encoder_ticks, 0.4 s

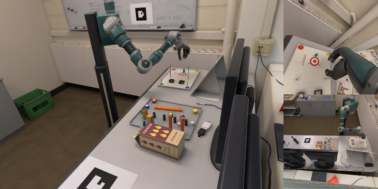R joints 32 26 -27 103 42 -80 -1, 567 -82 916, 1 1 -100, 81 58 1, 32, tips 15 23 124, 23 70 125, 6 70 125, -10 40 66, -21 39 60. Torso joints 726. Base. Camera 174 -1490 1420, 2 87 -49, 99 -8 -10
2416,2349,1737,3220,2525,1139,2035,32,15,23,124,23,70,125,6,70,125,-10,40,66,-21,39,60,726,0,0,2048

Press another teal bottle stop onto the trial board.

2398,2476,1851,3328,2683,1059,2002,32,15,23,124,23,70,125,6,70,125,-10,41,65,-21,40,59,726,0,0,2048
